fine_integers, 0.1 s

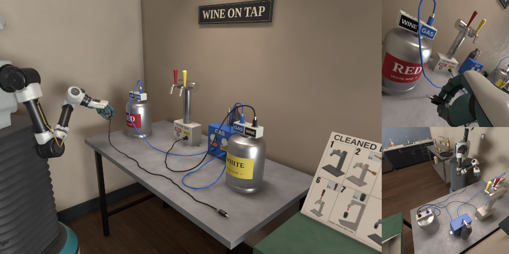R 363 -389 914, 29 -25 -93, 32 -88 34, 10, tips 16 36 123, 24 62 125, 6 60 125, -10 43 56, -22 42 51. Base. Camera -1003 -1168 1363, 93 21 -32, 22 -98 1
36301,-38912,91365,27633,5331,3413,1000,1584,3578,12329,2378,6191,12534,632,5965,12467,-1008,4266,5555,-2178,4187,5062,0,0,0

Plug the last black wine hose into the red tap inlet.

34743,-42665,93979,26731,2878,3882,0,1728,4698,11980,2293,5451,12283,618,5409,12249,-1021,4292,5523,-2118,4163,5085,7,-8,1
